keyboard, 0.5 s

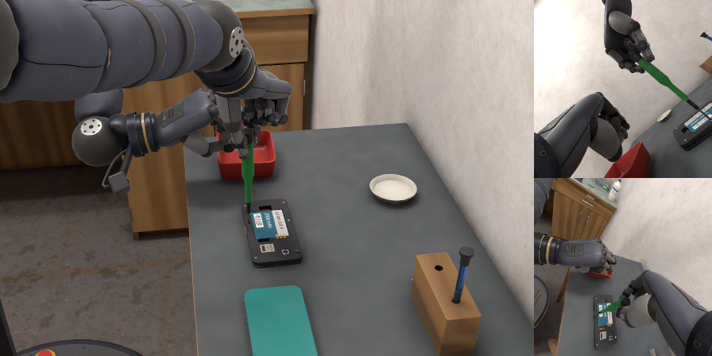R -29 467 778, 3 100 2, 41 -3 91, 1, tips 15 37 124, 16 61 125, 7 45 63, -10 43 56, -22 42 51. L -29 528 894, 85 49 20, -51 86 5, 0, tips 21 -44 81, 17 -48 124, 6 -44 74, -10 -40 66, -23 -38 60. Base. Camera 1489, 0 56 83, 100 1 0

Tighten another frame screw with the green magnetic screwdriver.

R> r1 e12 x1
